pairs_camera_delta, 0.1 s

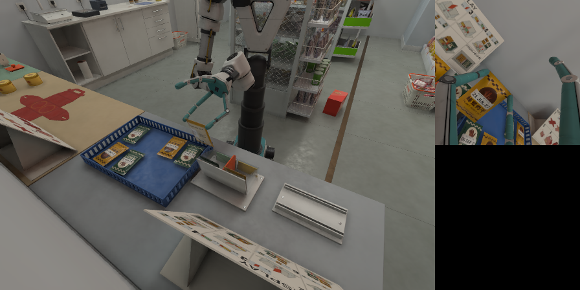R -77 -86 626, -51 73 -45, -84 -53 11, 123, tips 0 -55 199, 95 55 195, -31 25 200. Base. Camera 617, -3 -74 -68

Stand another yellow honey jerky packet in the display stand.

position x=+67 y=+30 z=-32 rotation rx=-0.8 ry=-0.4 rz=+0.5 grip=-15 thumb thumb_x=+0 thumb_y=+10 thumb_z=+0 middle middle_x=+7 middle_y=-11 middle_z=-1 | base forward=+0 left=+0 turn_left=+0.0
